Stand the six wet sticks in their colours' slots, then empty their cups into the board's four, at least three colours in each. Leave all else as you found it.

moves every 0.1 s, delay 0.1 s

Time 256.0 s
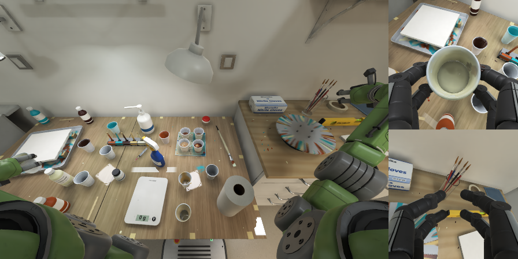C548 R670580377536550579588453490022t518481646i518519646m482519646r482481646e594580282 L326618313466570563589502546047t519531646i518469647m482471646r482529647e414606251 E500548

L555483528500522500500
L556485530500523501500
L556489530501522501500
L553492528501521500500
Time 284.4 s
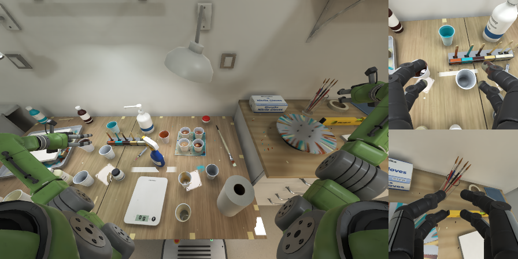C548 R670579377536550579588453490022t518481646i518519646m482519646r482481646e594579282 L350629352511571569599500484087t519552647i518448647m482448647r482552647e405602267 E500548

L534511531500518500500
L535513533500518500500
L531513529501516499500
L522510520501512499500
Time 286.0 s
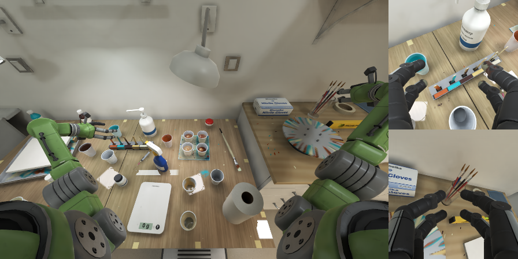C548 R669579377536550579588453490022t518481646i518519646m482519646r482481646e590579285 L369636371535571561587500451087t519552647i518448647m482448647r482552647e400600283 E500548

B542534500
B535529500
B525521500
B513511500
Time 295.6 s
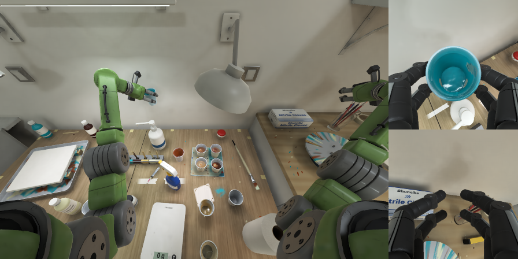C548 R670577376536550579588453490022t518481646i518519646m482519646r482481646e594578281 L433603403535570562587500450047t519532646i518469647m482471646r482530646e430586295 E500548

R499486499e500486501 L499485499e500485502
R499485498e500486501 L499485499e500485501
R499485498e499485501 L499486498e500486501
R498484498e499484501 L499484498e500485502
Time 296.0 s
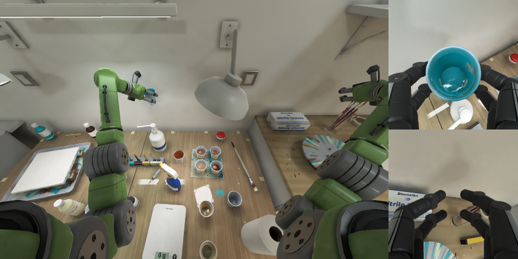C548 R670577376536550579588453490022t518481646i518519646m482519646r482481646e593577281 L433602404535570562587500450047t519532646i518469647m482471646r482530646e430585295 E500548

R498484499e500485501 L499485499e500485502
R499484499e500486501 L499485499e500485502
R499485499e500487501 L499487499e500486501
R499485499e500486501 L499486498e500486501
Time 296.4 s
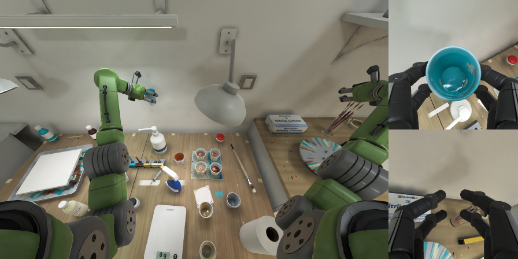C548 R670577376536550579588453490022t518481646i518519646m482519646r482481646e594577281 L433602404535570562587500450047t519532646i518469647m482471646r482530646e430585295 E500548

R499488498e499488501 L499489498e500488501
R499494498e499493500 Le500492501
hold
hold
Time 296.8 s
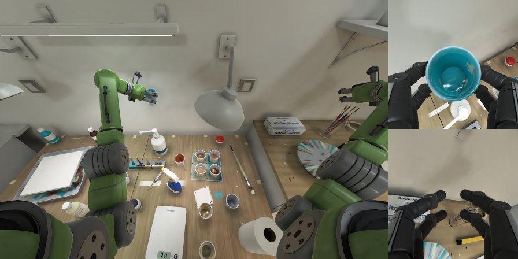C548 R670579376536550579588453490022t518481646i518519646m482519646r482481646e593578281 L433604404535570562587500450047t519532646i518469647m482471646r482530646e430586295 E500548

L508506496500505500500
L519513492500511500500
L529521488501517501500
L536525486502521501500
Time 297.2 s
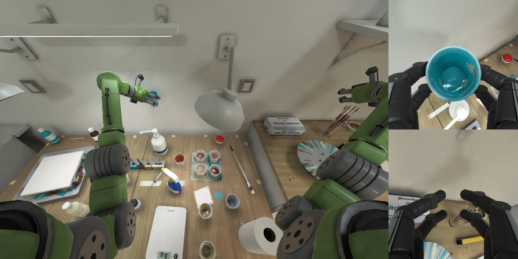C548 R670579376536550579588453490022t518481646i518519646m482519646r482481646e593578281 L439608401541571558581501441047t519532646i518469647m482471646r482530646e431589294 E500548

L541530484502523501500
L544532484502525502500
L545533484503526503500
L545533483503526504500
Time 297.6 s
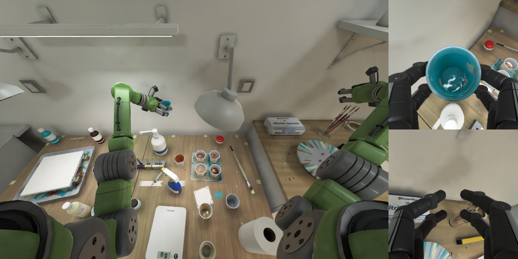C548 R670579376536550579588453490022t518481646i518519646m482519646r482481646e593578281 L458621395557571542555505417047t519532646i518469647m482471646r482530646e436595294 E500548

L545532483504525505500
L546532483504525506500
L546532483505525507500
L546532483506525508500
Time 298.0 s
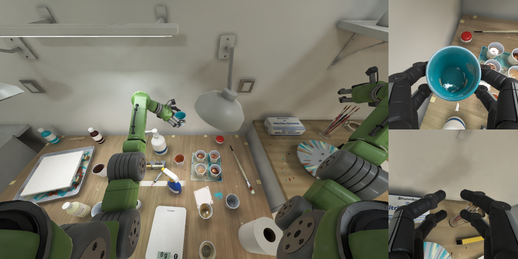C548 R670579376536550579588453490022t518481646i518519646m482519646r482481646e593578281 L479636388563574524520514403047t519532646i518469647m482471646r482530646e443599296 E500548

L546532483506525510500
L546531484506525511500
L546530484506524512500
L546530483507523513500
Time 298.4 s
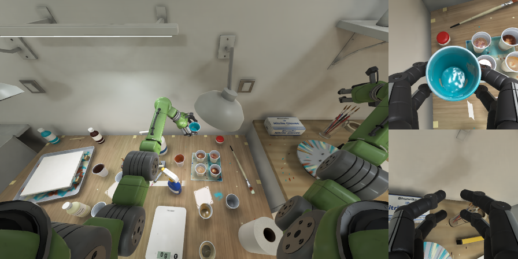C548 R670579376536550579588453490022t518481646i518519646m482519646r482481646e593578281 L499650381557582507480523405047t519532646i518469646m482471646r482530646e454601299 E500548

L544529483507522515500
L541527484508519516500
L533525487512515516500
L523521490516510515500
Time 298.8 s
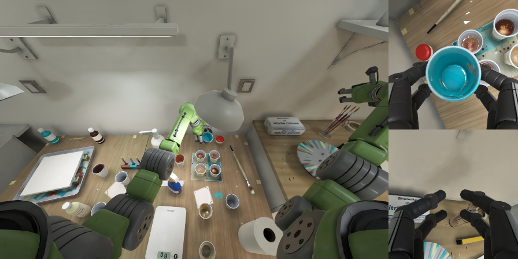C548 R669579376536550579588453490022t518481646i518519646m482519646r482481646e593578281 L518665374536593504444524421047t519532646i518469646m482471646r482530646e468603299 E500548

L511515493516505512500
L502508496513501508500
L499502498508500504500
hold
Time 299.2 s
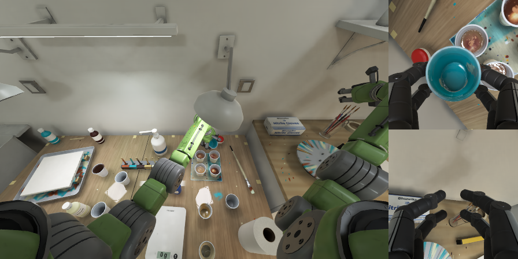C548 R669578376536550579588453490022t518481646i518519646m482519646r482481646e592578281 L521670373524595519437530429047t519532646i518469646m482471646r482530646e471610291 E500548

hold
hold
L499499499
hold
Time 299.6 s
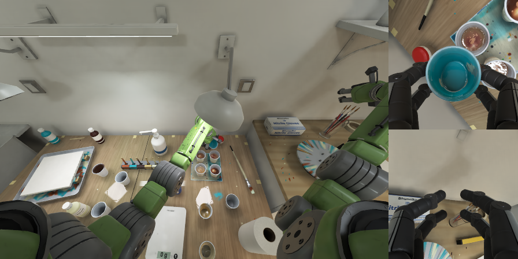C548 R669579376536550579588453490022t518481646i518519646m482519646r482481646e593578281 L521670373523595520437530429047t519532646i518469646m482471646r482530646e471610291 E500548

L498498498
hold
hold
hold
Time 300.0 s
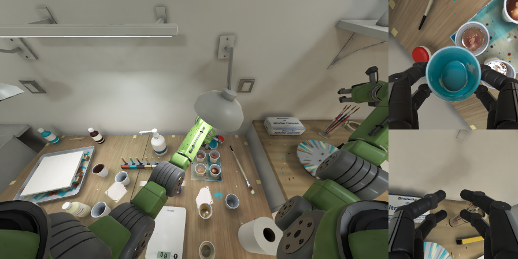C548 R669579376536550579588453490022t518481646i518519646m482519646r482481646e593578281 L521670373523595520437530429047t519532646i518469646m482471646r482530646e471610291 E500548

hold
hold
hold
hold
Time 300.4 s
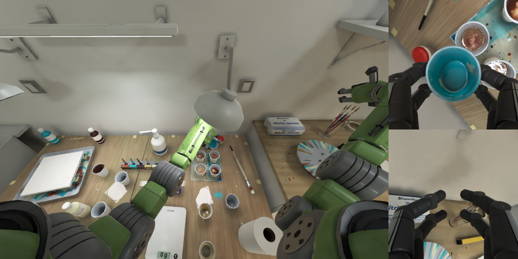C548 R669579376536550579588453490022t518481646i518519646m482519646r482481646e593578281 L521670373523595520437530429047t519532646i518469646m482471646r482530646e471610291 E500548

hold
hold
hold
hold
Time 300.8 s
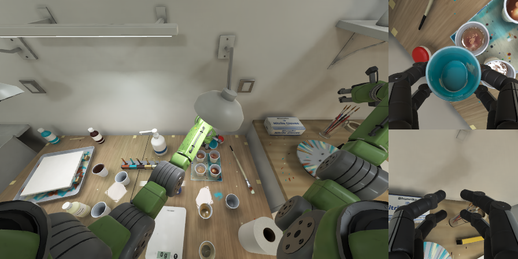C548 R669579376536550579588453490022t518481646i518519646m482519646r482481646e593578281 L521670373523595520437530429047t519532646i518469646m482471646r482530646e471610291 E500548

L500501498507500505500
L500503497514500509500
L501504495517500510500
L502504494518500510500
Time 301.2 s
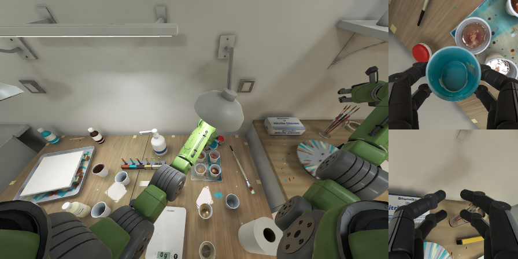C548 R669579376536550579588453490022t518481646i518519646m482519646r482481646e593578281 L521671372514593535433535434047t519532646i518469646m482471646r482530646e472615284 E500548

L502505494518500510500
L501506494517500510500
L501506494517500509500
L502507494517500509500
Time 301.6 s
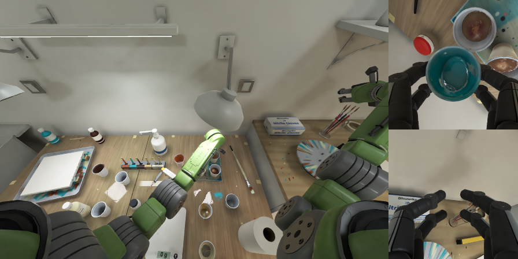C548 R669579377536550579588453490022t518481646i518519646m482519646r482481646e593578281 L522673371502584555428539443047t519532646i518469646m482471646r482530646e473622275 E500548

L502504495514500507500
L501501496509500505500
L499500497
L499500498502500501500
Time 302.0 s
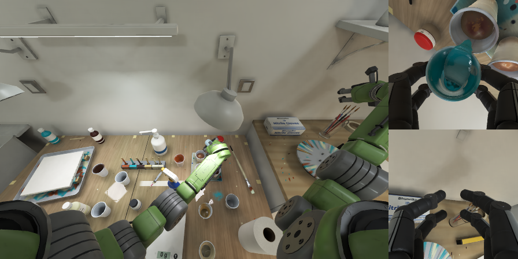C548 R669579377536550579588453490022t518481646i518519646m482519646r482481646e593578281 L523675370495573568424542450047t519532646i518469646m482471646r482530646e473625270 E500548

hold
hold
hold
L499499499
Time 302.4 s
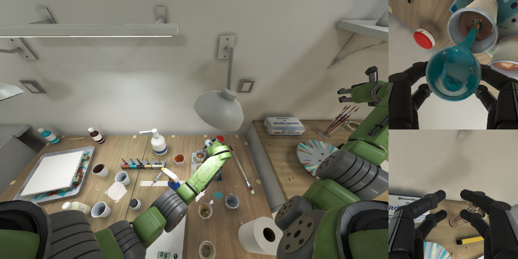C548 R669579377536550579588453490022t518481646i518519646m482519646r482481646e593578281 L523675370494572569424542450047t519532646i518469646m482471646r482530646e473626270 E500548

hold
L499499499499500499500
L498498501495500497500
L497496503491500495500
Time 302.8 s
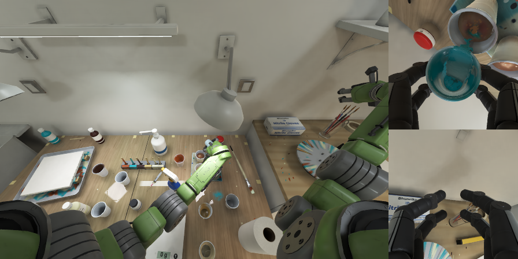C548 R669579377536550579588453490022t518481646i518519646m482519646r482481646e593578281 L522675370496574567425542449047t519532646i518469646m482471646r482530646e473625271 E500548

L496494504486500492500
L495492504483500490500
L496491505481500489500
L496492504481500489500
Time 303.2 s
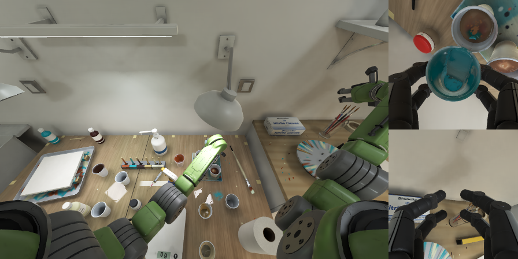C548 R669579377536550579588453490022t518481646i518519646m482519646r482481646e593578281 L522673372507588548431538439047t519532646i518469646m482471646r482530646e473619279 E500548

L496493503481500489500e499482528
L497493502482500490500e499482528
L498494502487500492500
L498496500492500495500
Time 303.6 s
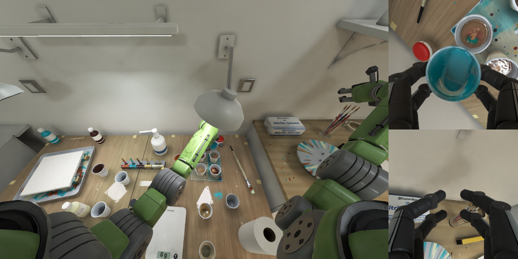C548 R669578376536550579588453490022t518481646i518519646m482519646r482481646e593578281 L521670373519595527435532431047t519532646i518469646m482471646r482530646e472612289 E500548

hold
hold
hold
hold
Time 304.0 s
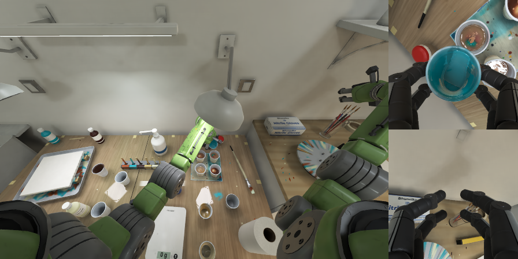C548 R669578376536550579588453490022t518481646i518519646m482519646r482481646e593578281 L521670373521595522436531429047t519532646i518469646m482471646r482530646e471611290 E500548

R498499499
hold
L499500500
hold
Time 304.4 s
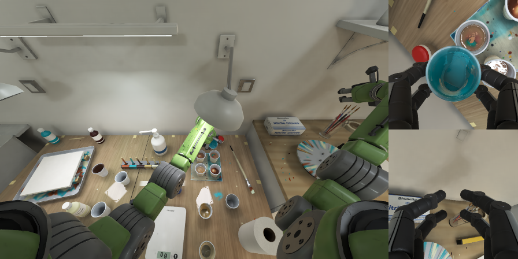C548 R669578376536550579588453490022t518481646i518519646m482519646r482481646e593578281 L521670373521595522436531429047t519532646i518469646m482471646r482530646e471611290 E500548

L499500499
hold
hold
hold
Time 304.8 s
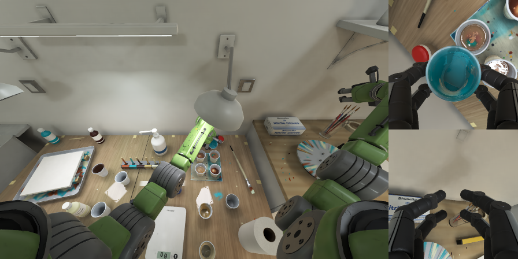C548 R669578376536550579588453490022t518481646i518519646m482519646r482481646e593578281 L521670373521595522436531429047t519532646i518469646m482471646r482530646e471611290 E500548

hold
hold
L488497499500500499500e494497500
L475496498
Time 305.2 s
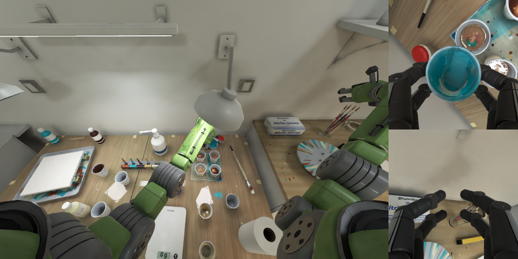C548 R669579376536550579588453490022t518481646i518519646m482519646r482481646e592578281 L519671373522595522436531429047t519532646i518469646m482471646r482530646e470611290 E500548

L463496499
L457500499501500501500
L461501499506500503500
L470504497510500506500
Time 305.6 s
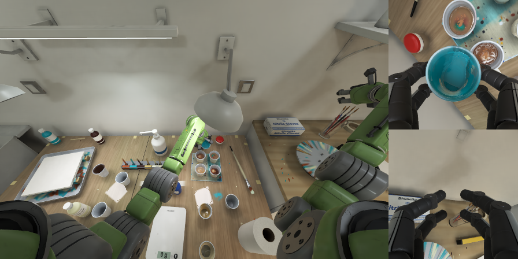C548 R669580376536550579588453490022t518481646i518519646m482519646r482481646e593579281 L503671373520594526436533431047t519532646i518469646m482471646r482530646e463616285 E500548

L482505496514500509500
L492505496516500510500
L499505495517500510500
L502505494517500510500
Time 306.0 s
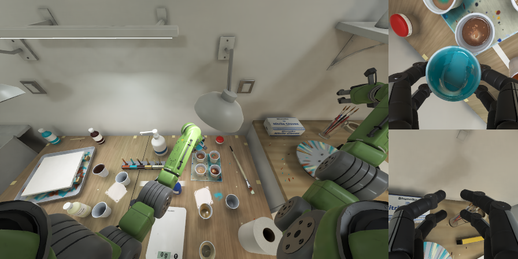C548 R669580376536550579588453490022t518481646i518519646m482519646r482481646e593579281 L498673372510590543432537437047t519532646i518469646m482471646r482530646e461624273 E500548

L502506494517500510500
L502507494517500509500
L502504493517500509500
L503500492517500510500
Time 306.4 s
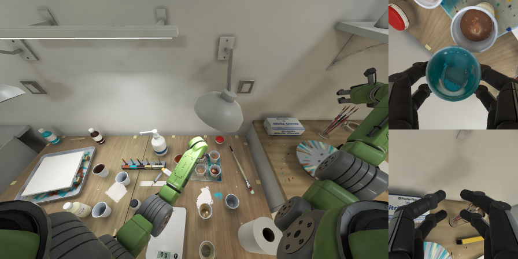C548 R669580377536550579588453490022t518481646i518519646m482519646r482481646e593579281 L499676371498577564426541447047t519532646i518469646m482471646r482530646e460630264 E500548

L503497492518500510500
L503495492518500510500
L503493492517500510500
L503491493517499509500
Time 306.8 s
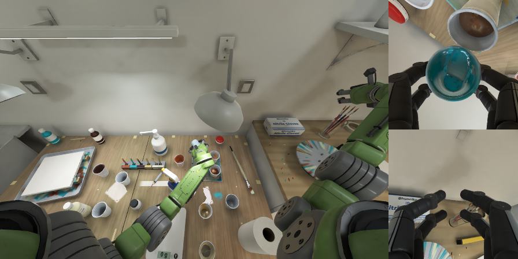C548 R669580377536550579588453490022t518481646i518519646m482519646r482481646e593579281 L500674369487557581419542458047t519532646i518469646m482471646r482530646e459634257 E500548

L503489493518499509500
L503488492518500510500
L503489492517500510500
L503491492516500510500
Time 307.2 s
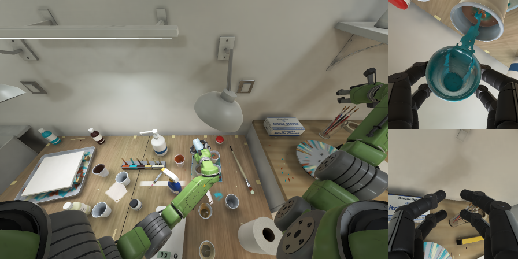C548 R669580377536550579588453490022t518481646i518519646m482519646r482481646e593579281 L502668366480529593413539469047t519532646i518469646m482471646r482530646e460637254 E500548

L502494493513500508500
L501496495509500505500
L500498498505500502500
L499499499
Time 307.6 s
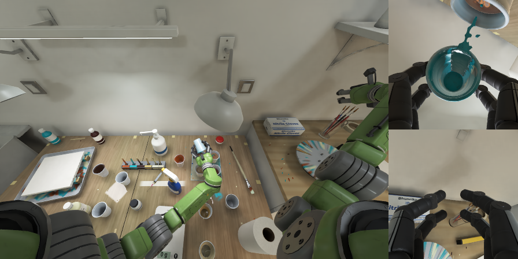C548 R669580377536550579588453490022t518481646i518519646m482519646r482481646e592579281 L503666364478515597410535474047t519532646i518469646m482471646r482530646e461639254 E500548

hold
hold
hold
L499499499
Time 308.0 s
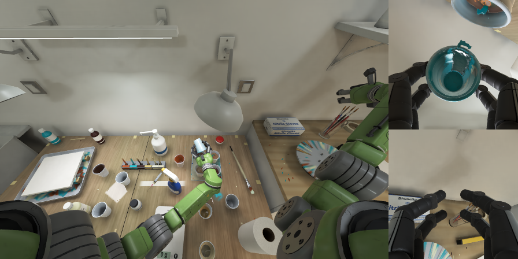C548 R669580377536550579588453490022t518481646i518519646m482519646r482481646e593579281 L503666364478514597410535475047t519532646i518469646m482471646r482530646e461639253 E500548

hold
hold
hold
hold
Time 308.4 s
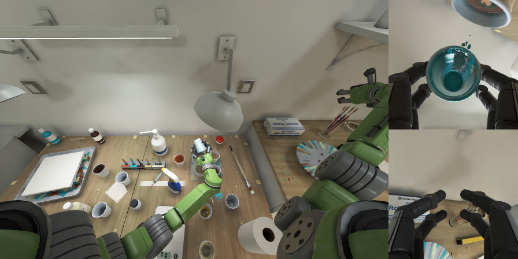C548 R669580377536550579588453490022t518481646i518519646m482519646r482481646e593579281 L503666364478514597410535475047t519532646i518469646m482471646r482530646e461639253 E500548

hold
hold
hold
hold
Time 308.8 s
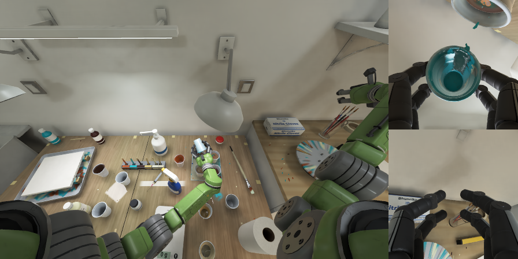C548 R669580377536550579588453490022t518481646i518519646m482519646r482481646e593579281 L503666364478514597410535475047t519532646i518469646m482471646r482530646e461639253 E500548

hold
hold
hold
hold
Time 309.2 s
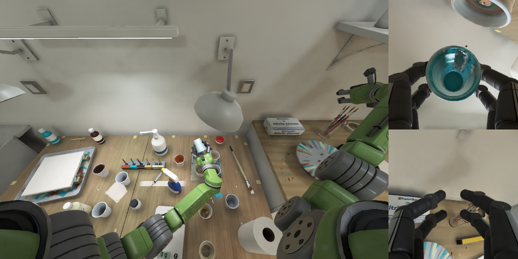C548 R669580377536550579588453490022t518481646i518519646m482519646r482481646e593579281 L503666364478514597410535475047t519532646i518469646m482471646r482530646e461639253 E500548

hold
hold
hold
hold
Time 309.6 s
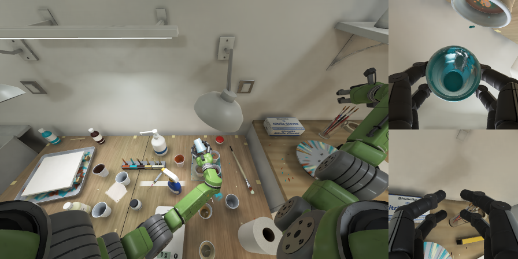C548 R669580377536550579588453490022t518481646i518519646m482519646r482481646e593579281 L503666364478514597410535475047t519532646i518469646m482471646r482530646e461639253 E500548

hold
hold
hold
hold
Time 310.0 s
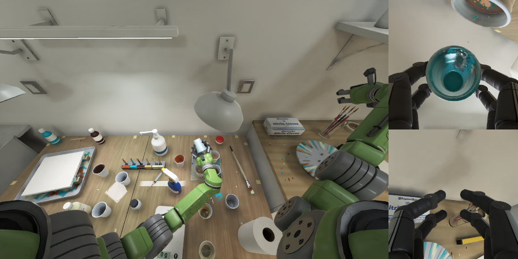C548 R669580377536550579588453490022t518481646i518519646m482519646r482481646e593579281 L503666364478514597410535475047t519532646i518469646m482471646r482530646e461639253 E500548

hold
hold
hold
hold
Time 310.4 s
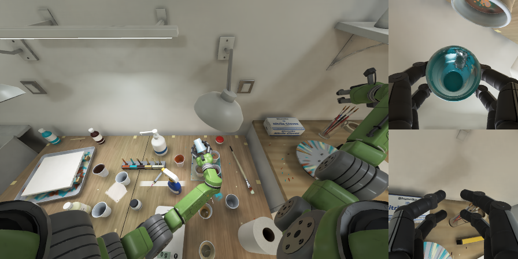C548 R669580377536550579588453490022t518481646i518519646m482519646r482481646e593579281 L503666364478514597410535475047t519532646i518469646m482471646r482530646e461639253 E500548

hold
hold
hold
hold
